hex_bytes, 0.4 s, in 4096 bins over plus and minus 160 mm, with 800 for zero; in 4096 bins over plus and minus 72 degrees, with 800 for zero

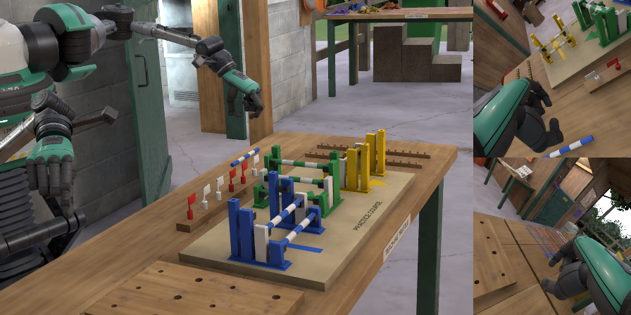R -303 373 969, 9 91 -41, 18 -42 -89, 12, tips 15 28 124, 15 66 125, 6 43 74, -10 40 66, -21 39 60. L 0 410 1661, 0 100 -1, -90 0 44, 12, tips 17 -28 106, 18 -66 108, 7 -43 74, -10 -40 66, -21 -39 59. Base. Camera 1345, -2 30 95, 100 6 0

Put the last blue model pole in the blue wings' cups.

800800800800800800E12800800800800800800800800800800800800800800800571995B41800800800E05800800800800800800800800800800800800800800800800800800
